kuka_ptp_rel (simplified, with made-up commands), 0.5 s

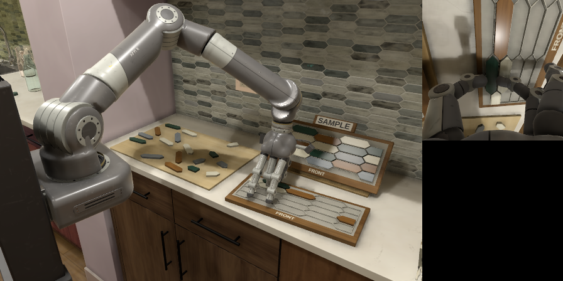R joints -21 60 -55 96 31 70 93, 585 -172 24, -12 -3 -99, -95 -29 12, 16, tips 0 -23 158, 30 111 167, 0 17 160, -30 111 168. Torso joints 848. Base. Camera -142 -779 620, 56 71 -43, 78 -63 -3

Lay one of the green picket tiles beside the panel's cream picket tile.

PTP_REL {A1 -1.53, A2 -1.89, A3 -0.55, A4 1.66, A5 -0.60, A6 -0.58, A7 -0.75}
GRIP(35.4)
SET_thumb({thumb_x 0.0, thumb_y -10.3, thumb_z 0.7})
SET_index({index_x 0.0, index_y 7.3, index_z -5.9})
SET_middle({middle_x 0.0, middle_y 14.3, middle_z 1.0})
SET_ring({ring_x 0.0, ring_y 8.1, ring_z -6.1})
